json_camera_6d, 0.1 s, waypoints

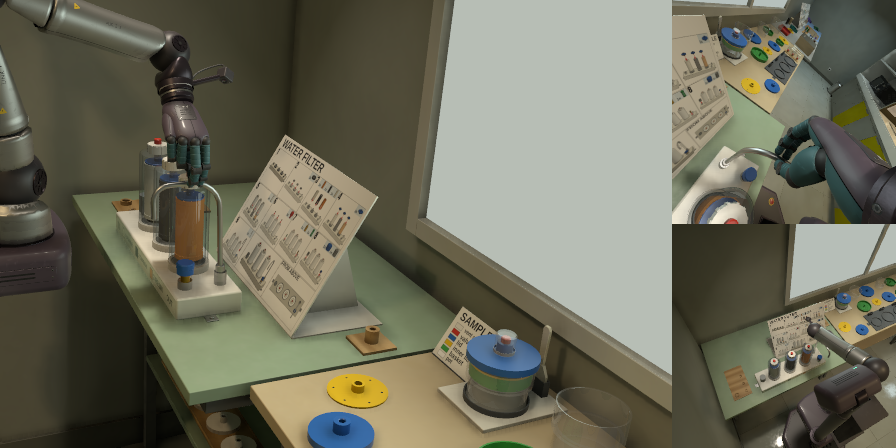R -258 -83 1530, -8 93 35, 45 35 -82, 5, tips 15 38 123, 23 59 125, 6 58 125, -10 42 59, -22 41 53. Base. Camera 744, 8 -93 -35
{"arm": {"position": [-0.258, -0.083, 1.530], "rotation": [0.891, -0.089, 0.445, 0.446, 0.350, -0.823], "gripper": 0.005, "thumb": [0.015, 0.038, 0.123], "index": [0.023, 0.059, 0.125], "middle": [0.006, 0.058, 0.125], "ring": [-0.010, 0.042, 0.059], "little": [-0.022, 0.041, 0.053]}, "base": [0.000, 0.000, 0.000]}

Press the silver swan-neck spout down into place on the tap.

{"arm": {"position": [-0.250, -0.086, 1.534], "rotation": [0.890, -0.090, 0.447, 0.449, 0.352, -0.822], "gripper": 0.000, "thumb": [0.015, 0.042, 0.122], "index": [0.023, 0.057, 0.124], "middle": [0.006, 0.055, 0.124], "ring": [-0.010, 0.041, 0.060], "little": [-0.022, 0.040, 0.054]}, "base": [0.000, 0.000, 0.000]}
